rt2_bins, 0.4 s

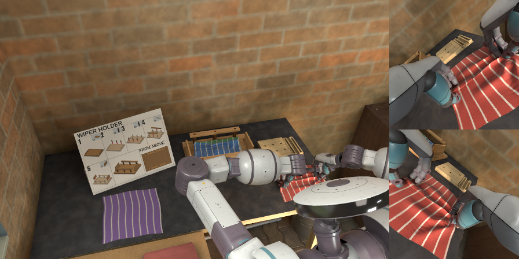R 611 -391 22, 0 1 -100, 100 1 0, 0, tips 24 55 152, 30 75 153, 6 61 154. L 644 -210 24, 1 1 -100, -96 26 0, 30, tips 21 -33 153, 30 -83 155, 6 -83 155. Base. Camera -265 565 1261, 73 -26 -63, -35 -94 -1

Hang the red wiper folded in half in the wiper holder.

0 128 128 128 128 128 128 255 128 128 128 128 128 128 128 128 128 128 128 123 128 128 128 190 128 128 128 128 128 128 128 128 128 128 128 128
